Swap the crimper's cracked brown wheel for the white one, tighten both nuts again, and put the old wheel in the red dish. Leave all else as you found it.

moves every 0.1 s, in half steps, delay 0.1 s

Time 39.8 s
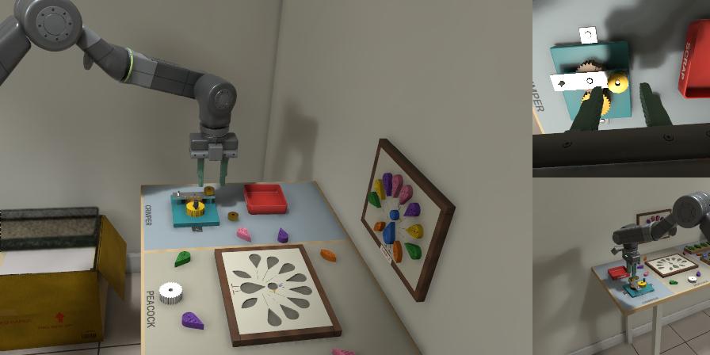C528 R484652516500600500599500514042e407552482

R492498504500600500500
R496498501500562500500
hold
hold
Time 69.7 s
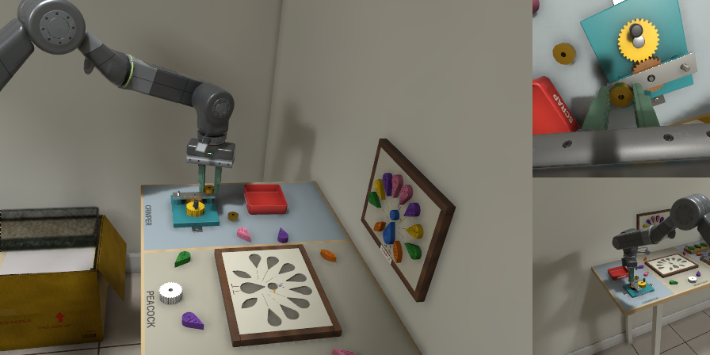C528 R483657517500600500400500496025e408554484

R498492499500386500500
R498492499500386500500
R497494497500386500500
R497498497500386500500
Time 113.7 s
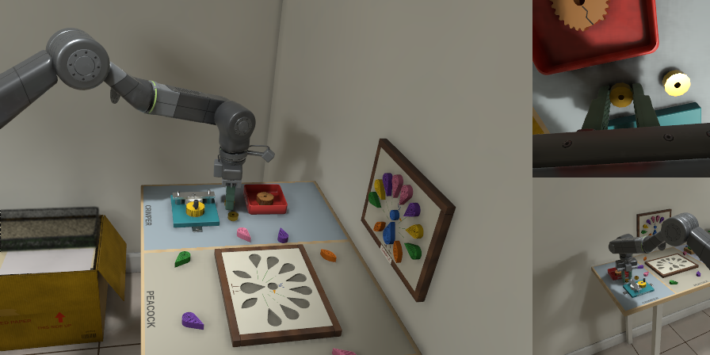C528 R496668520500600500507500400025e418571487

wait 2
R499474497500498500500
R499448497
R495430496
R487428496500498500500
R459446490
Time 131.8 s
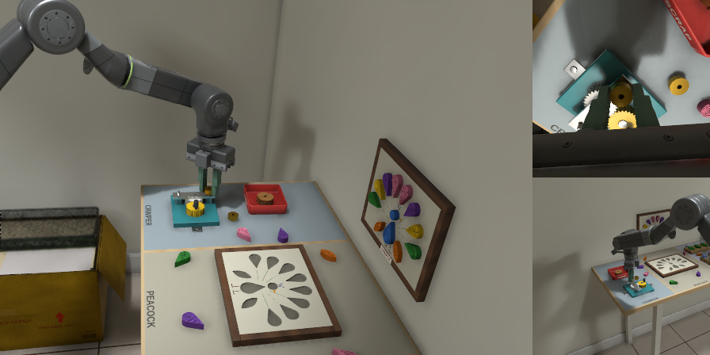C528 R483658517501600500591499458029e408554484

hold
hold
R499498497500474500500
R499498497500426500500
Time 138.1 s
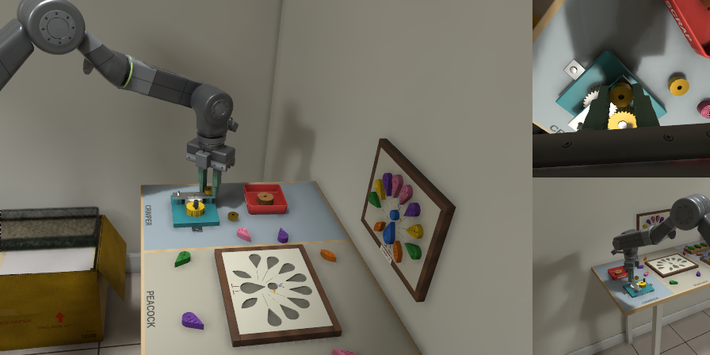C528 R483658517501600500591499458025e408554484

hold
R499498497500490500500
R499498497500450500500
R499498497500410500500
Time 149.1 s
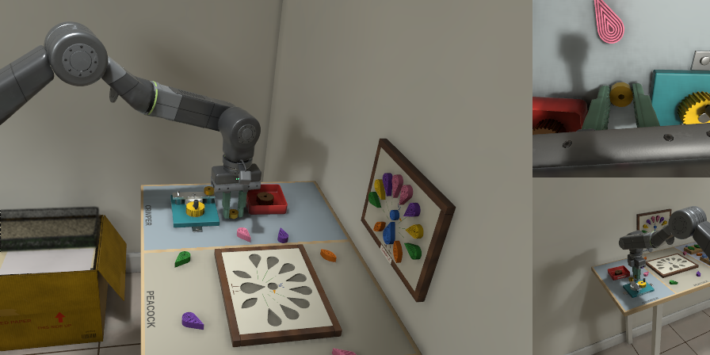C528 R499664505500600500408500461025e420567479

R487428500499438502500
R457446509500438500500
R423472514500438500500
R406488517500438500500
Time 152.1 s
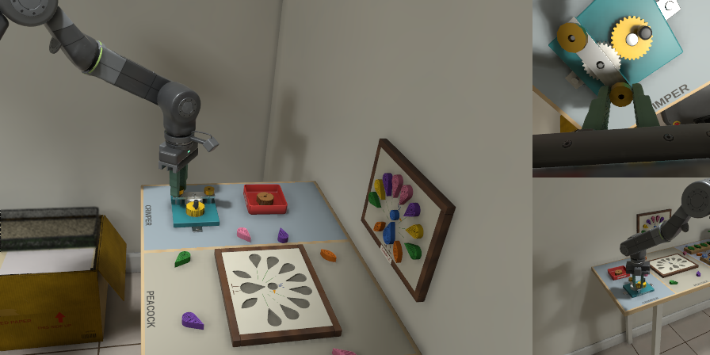C528 R464657512500600500458500409025e398542481

R498500499500614500500
R498500499501614498500
R499500497501614498500
R499500497500614500500
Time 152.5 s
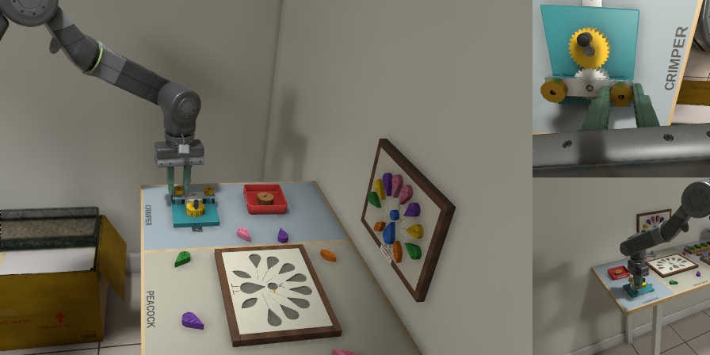C528 R464657512500600500403500475025e398542481

R498500499500614500500
R498500499500612500500
R498500499500612500500
R498500499501614498500
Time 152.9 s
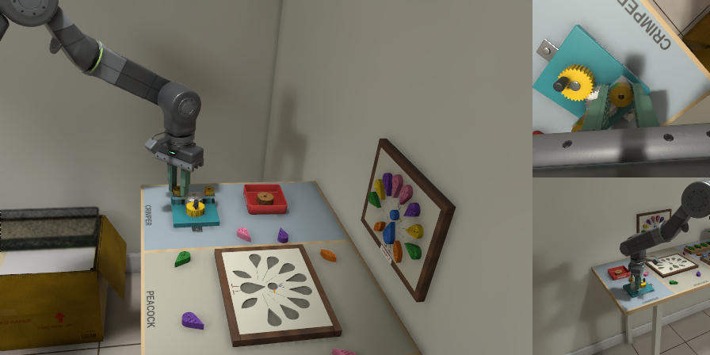C528 R464658512500600500418500557025e398542481

R498500499501614498500
R498500499500614500500
R498500499500614500500
R498500499500614500500
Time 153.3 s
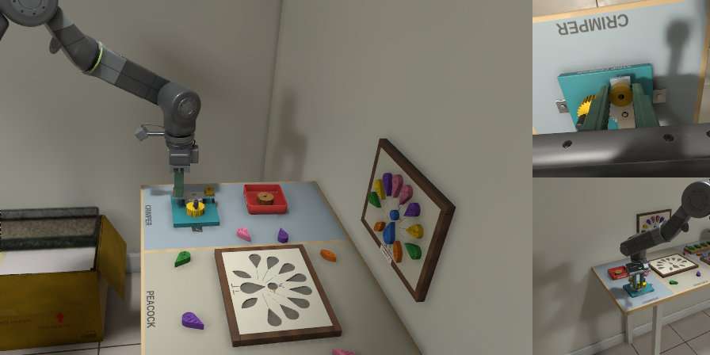C528 R464658512500600500492500600025e398542481

R498500499500614500500
R498500499500614500500
R498500499500612500500
R498500499500612500500
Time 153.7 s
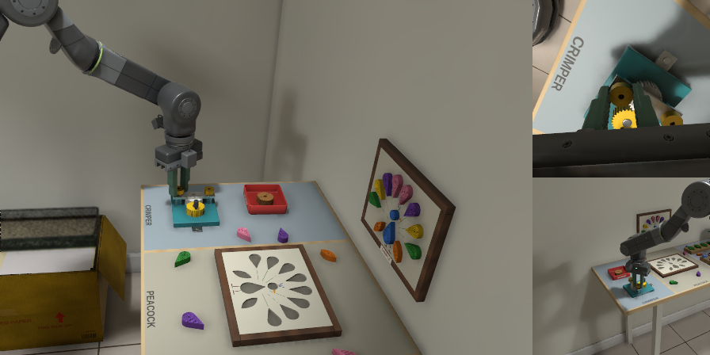C528 R464658512500600500571500570025e398542481

R498500499500614500500
R498500499500614500500
R498500499500606500500
R498498499500566500500
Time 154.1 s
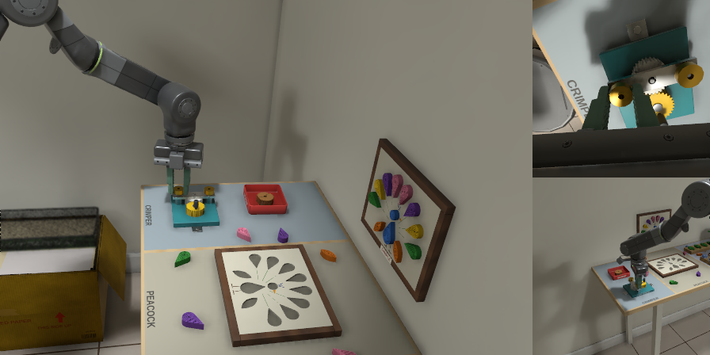C528 R464658512500600500600500491025e398542481

R498498499500522500500
hold
hold
R498500499500500500512
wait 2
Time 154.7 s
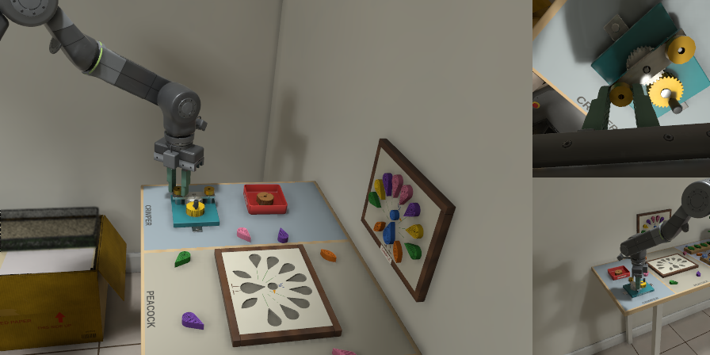C528 R464658512500600500593500462025e398542481

hold
R499498497
hold
R499496497500472500500
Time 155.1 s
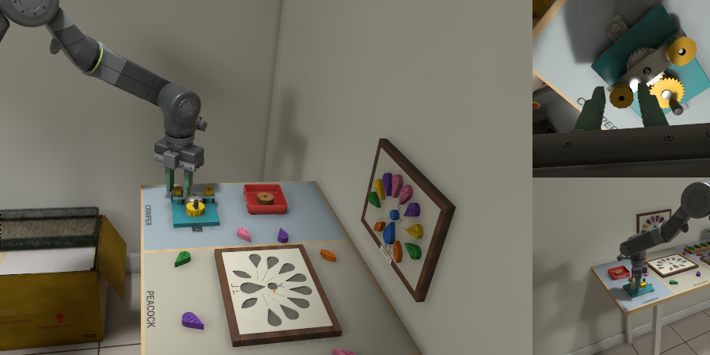C528 R464658512500600500593500462037e398542481

R498498499500426500500
R498498499500398500500
R499498497500388500500
R499498497500386500500
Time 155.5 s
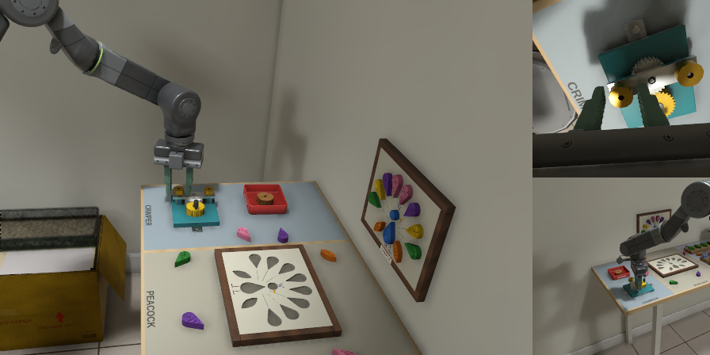C528 R464658512500600500600500509037e398542481

R498498499500386500500
R498498499500386500500
R499498497502388501500
R499498497502388501500
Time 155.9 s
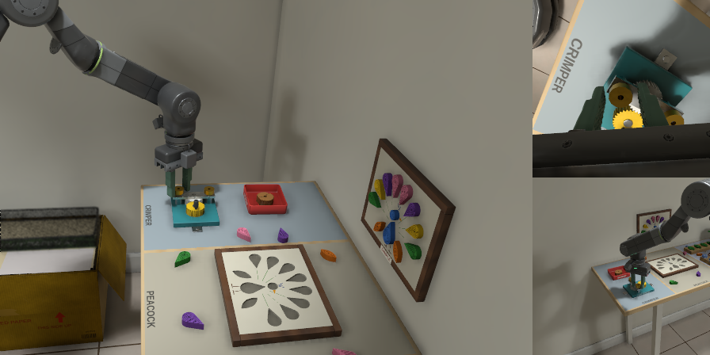C528 R464658512500600500557500582037e398542481

R498498499500386500500
R498498499500386500500
R499498497500386500500
R499498497500386500500
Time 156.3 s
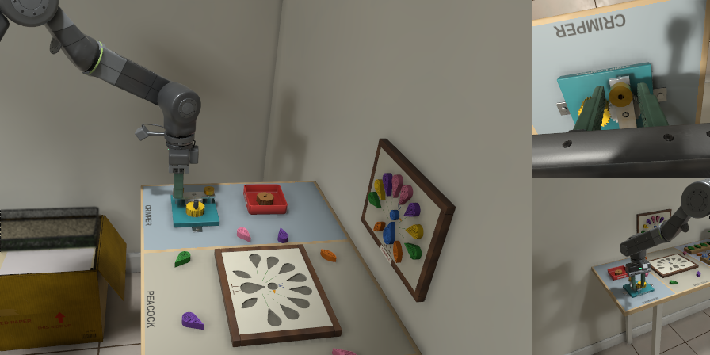C528 R464658512500600500474500597037e398542481

R496498499500388500500
R498498499500388500500
R499496497501386498500
R499498497501386498500
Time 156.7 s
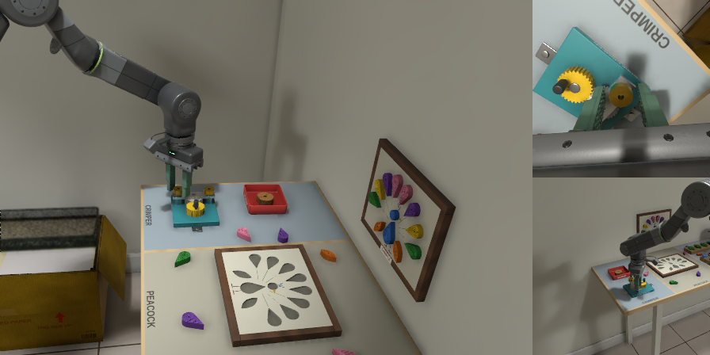C528 R464658512500600500409500542037e398542481

R499498497500386500500
R498498499500386500500
R498498499500388500500
R496498499500388500500
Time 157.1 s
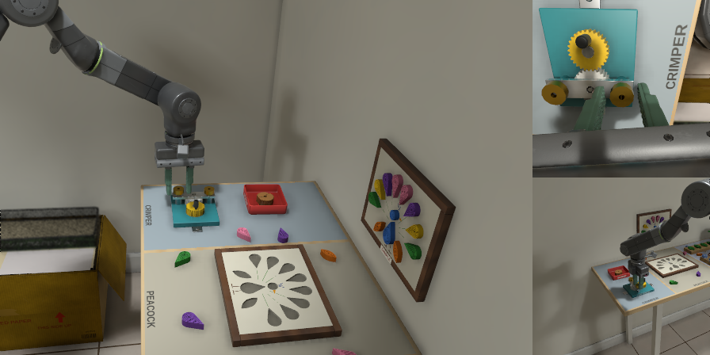C528 R464658512500600500410500457037e398542481

R499498497500386500500
R499498497500386500500
R499498497500386500500
R498498499500412500476
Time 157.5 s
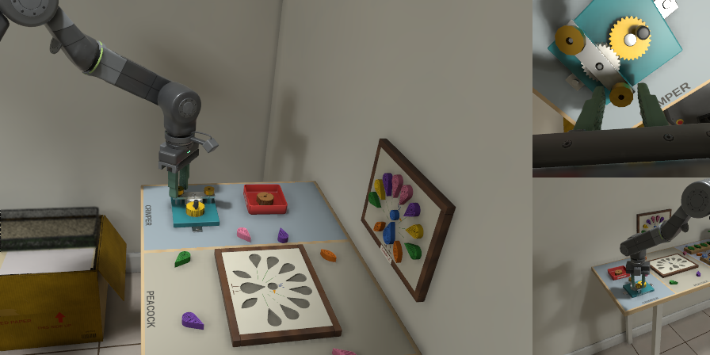C528 R464658512500600500474500403037e398542481

R498498499500460500500
hold
hold
hold
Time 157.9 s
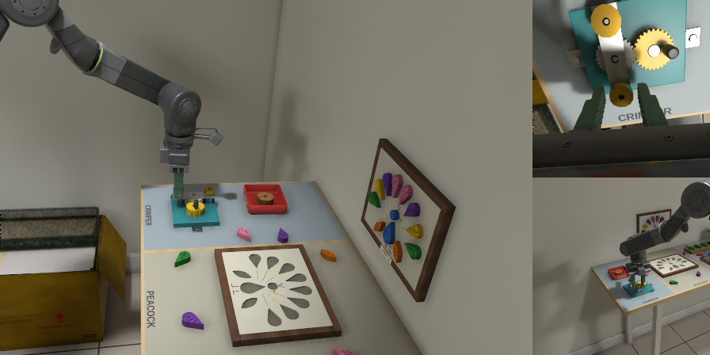C528 R464658512500600499514499401037e398542481

hold
hold
hold
R498498499501526498500
R498498499501572498500
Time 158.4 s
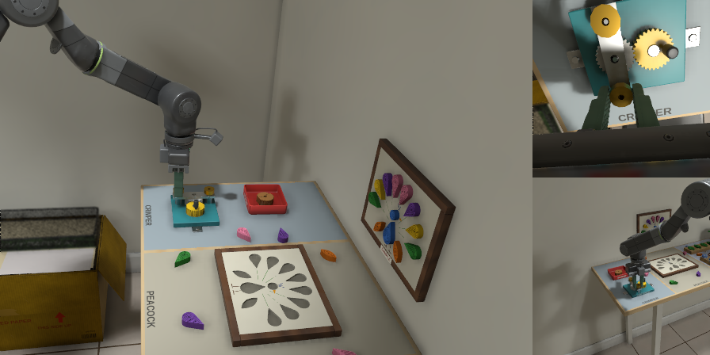C528 R464658512500600499511499401025e398542481

R498498499500602500500
R498498499500612500500
R498498499501614498500
R498498499500614500500
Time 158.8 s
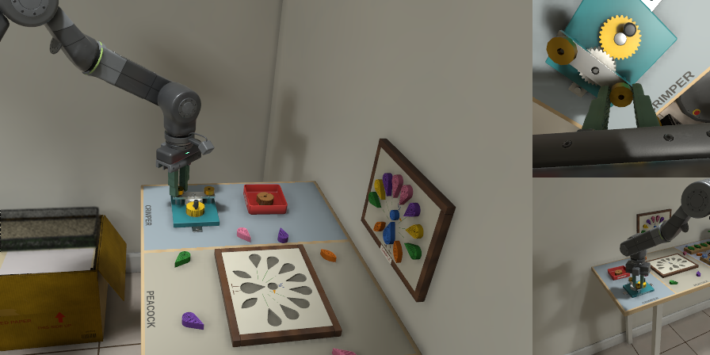C528 R464658512500600500439500421025e398542481

R498498499500612500500
R498498499501612498500
R498498499500614500500
R498498499500614500500
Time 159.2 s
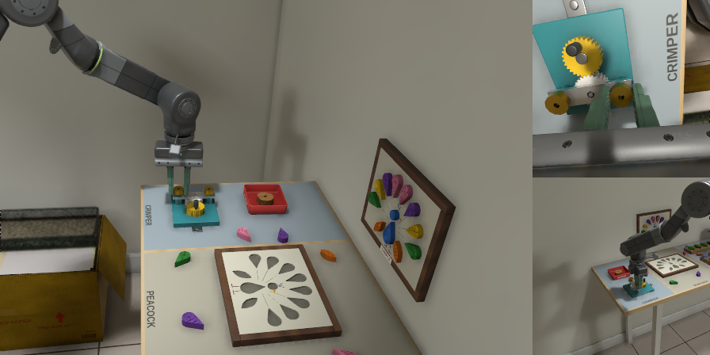C528 R464658512500600500400500496025e398542481

R498498499501614498500
R498498499501614498500
R498498499500614500500
R498498499500614500500
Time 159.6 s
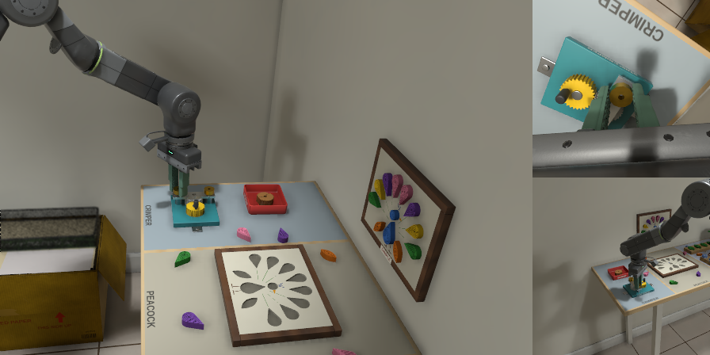C528 R464658512500600500433500574025e398542481

R498498499501614498500
R498498499500612500500
R498498499500612500500
R499498497500614500500
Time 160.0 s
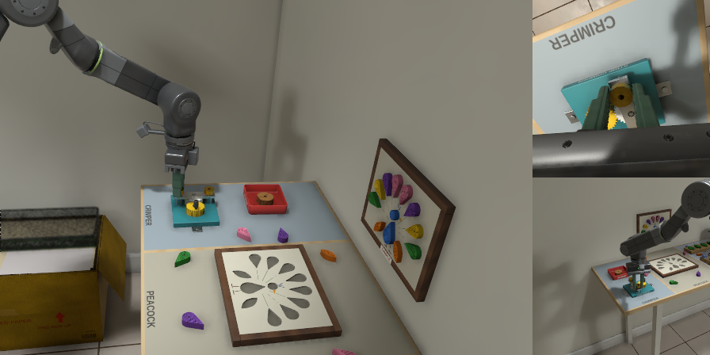C528 R464658512500600500513500599025e398542481

R499498497500614500500
R499498497500614500500
R498498499500614500500
R498498499500614500500
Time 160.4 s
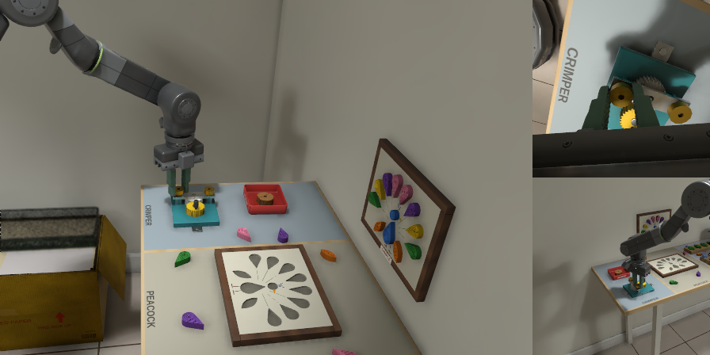C528 R464658512500600500585500553025e398542481

R498498499500614500500
R499498497500614500500
R499498497500586500500
R499498497500540500500
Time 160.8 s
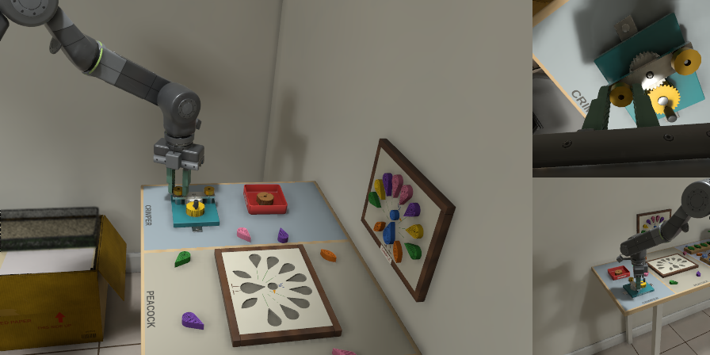C528 R464658512500600500596500472025e398542481

hold
R498498499500502500500
hold
hold
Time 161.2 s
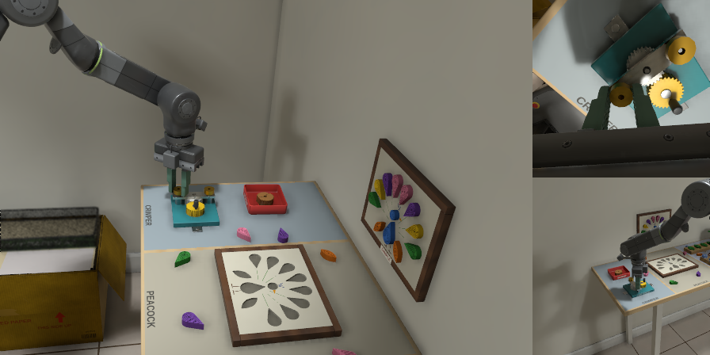C528 R464658512500600500593500462025e398542481

R499498497500500500512
hold
hold
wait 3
R498498499500474500500
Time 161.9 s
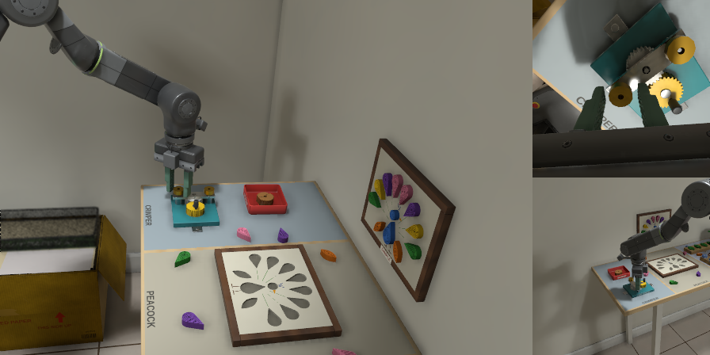C528 R464658512500600500593500462037e398542481

R498498499500426500500
R498498499500396500500
R498498499500388500500
R499498497500386500500
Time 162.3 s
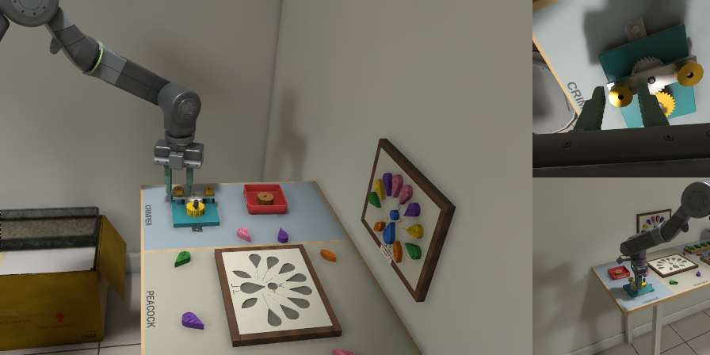C528 R464658512500600500600500509037e398542481

R499498497500386500500
R499498497500388500500
R498498499500388500500
R496498499500386500500
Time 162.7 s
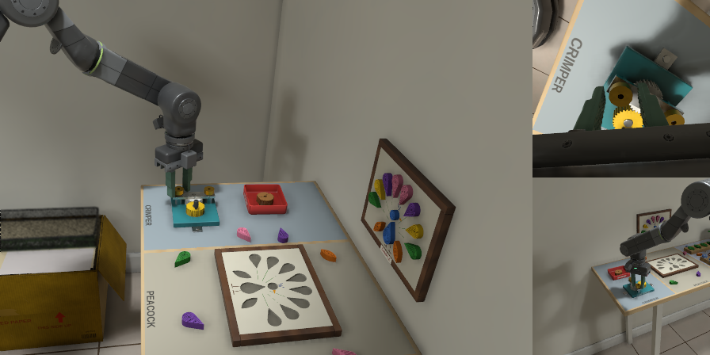C528 R464658512500600500557500582037e398542481

R496498499500386500500
R499496497500386500500
R499498497500386500500
R498498499500388500500
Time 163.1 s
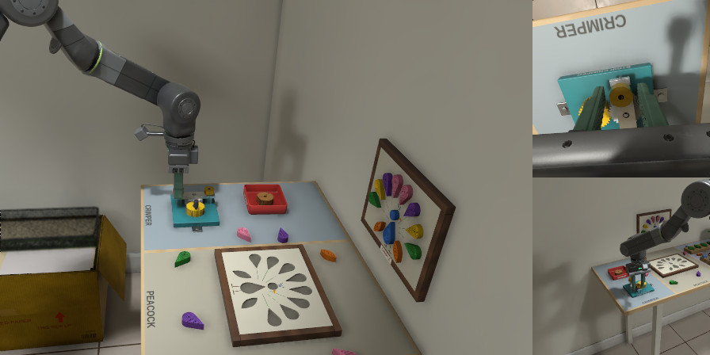C528 R464658512500600500474500596037e398542481

R498498499500388500500
R499498497500386500500
R499498497500386500500
R498498499500386500500
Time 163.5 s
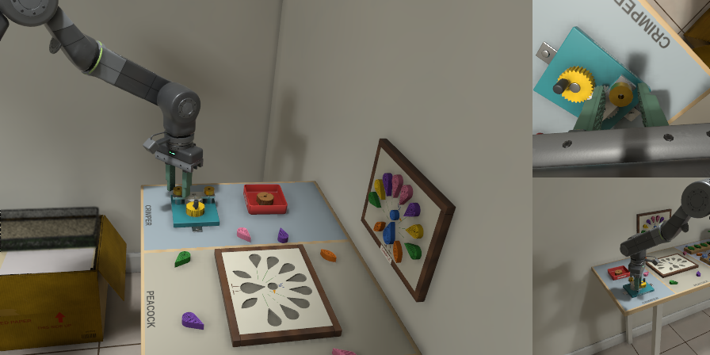C528 R464658512500600500409500542037e398542481

R498498499500386500500
R499498497500388500500
R499498497500388500500
R498498499500386500500
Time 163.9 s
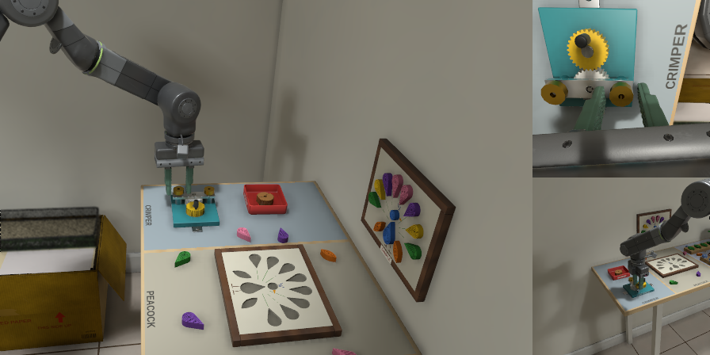C528 R464658512500600500409500458037e398542481

R498498499500386500500
R499498497500386500500
R499498497500386500500
R498498499500414500476
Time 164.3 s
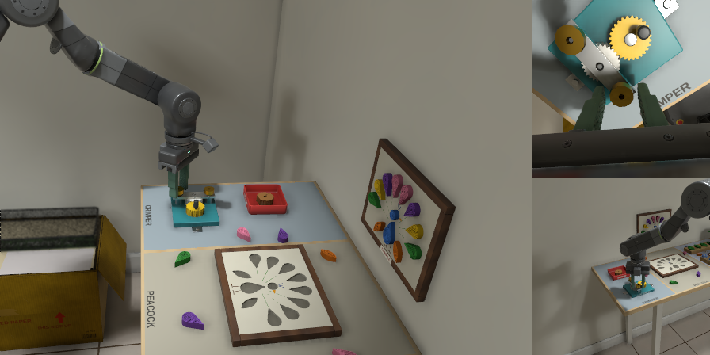C528 R464658512500600500475499403037e398542481

R498498499502460501500
hold
hold
hold
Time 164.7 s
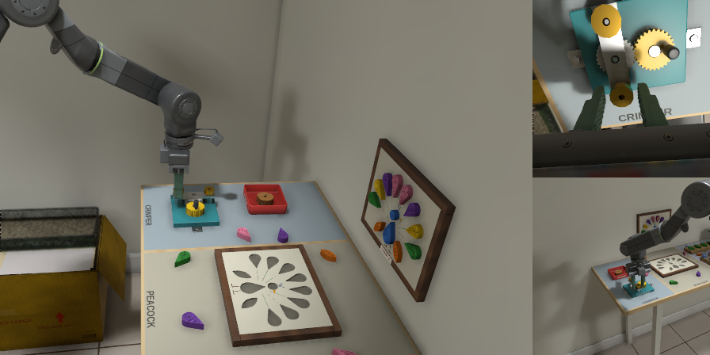C528 R464658512499600500514500401037e398542481

hold
hold
hold
R498498499501526498500
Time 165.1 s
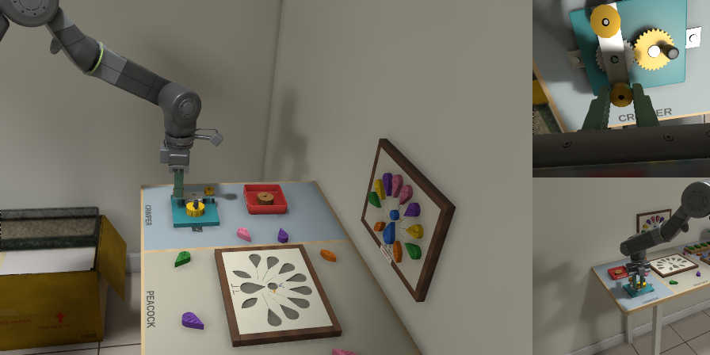C528 R464658512499600500514500401025e398542481

R498498499500572500500
R498498499500602500500
R498498499500612500500
R498498499500614500500
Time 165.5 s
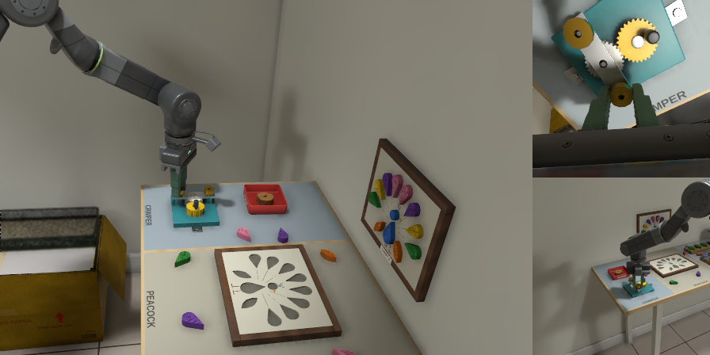C528 R464658512500600500468500405025e398542481

R498498499500614500500
R498498499500614500500
R498498499500614500500
R498498499500612500500
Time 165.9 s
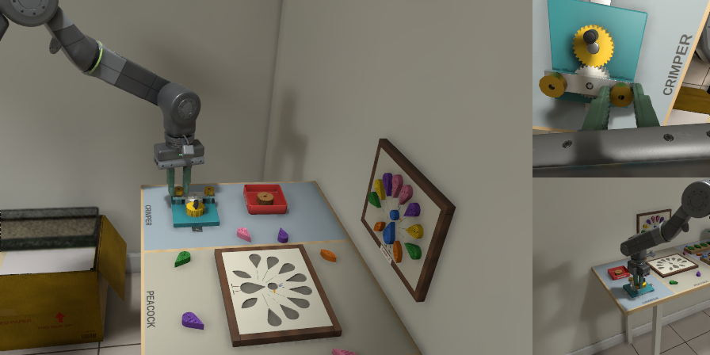C528 R464658512500600500407500464025e398542481

R498498499500612500500
R498498499500614500500
R498498499500614500500
R498498499500614500500
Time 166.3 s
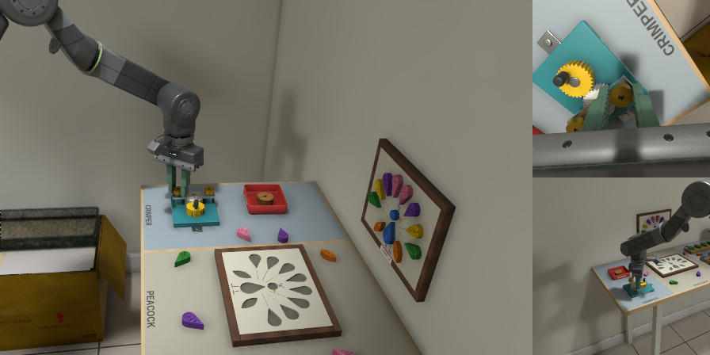C528 R464658512500600500412500548025e398542481

R498498499500614500500
R500498500500614500500
R500498500500614500500
R500498500500614500500
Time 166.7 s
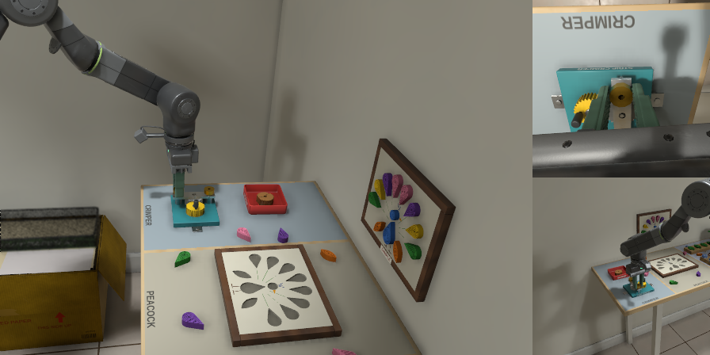C528 R464658512500600500481500598025e398542481

R499498497500612500500
R499498497500612500500
R499498497500614500500
R499498497500614500500
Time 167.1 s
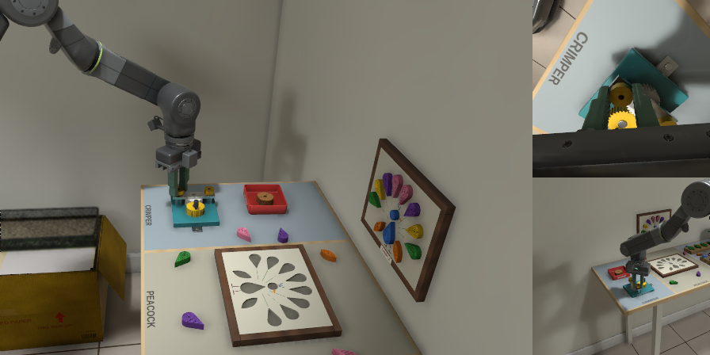C528 R464658512500600500563500578025e398542481

R499498497500614500500
R499498497500614500500
R499498497500614500500
R499498497500588500500
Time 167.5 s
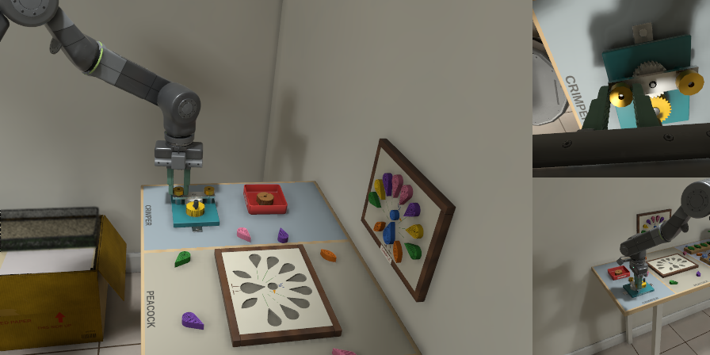C528 R464658512500600500600500502025e398542481

R499498497500540500500
R499498497500510500500
hold
hold
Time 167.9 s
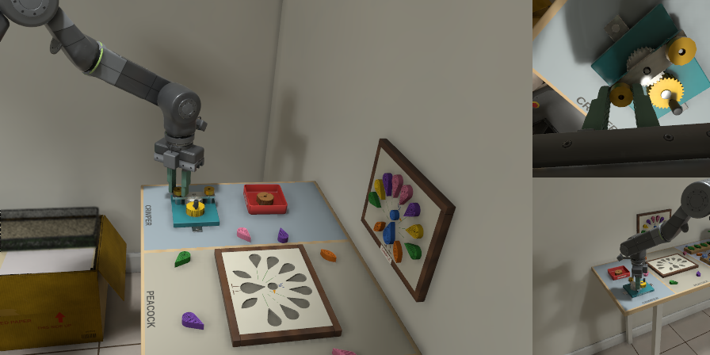C528 R464658512500600500593500463025e398542481

R499498497500500500512
hold
hold
hold
R498498499500472500500
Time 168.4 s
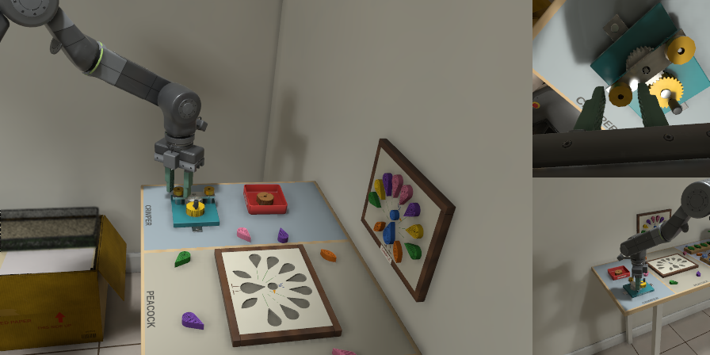C528 R464658512500600500593500462037e398542481

R498498499500426500500
R498498499500398500500
R498498499500388500500
R496498499500386500500
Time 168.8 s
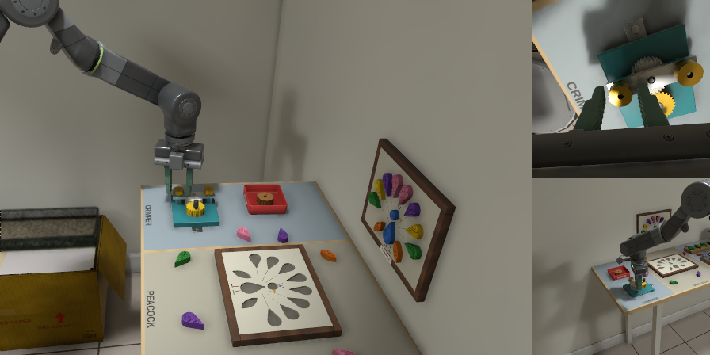C528 R464658512500600500600500509037e398542481

R497498497500386500500
R499498497502386501500
R498498499502388501500
R498498499500388500500
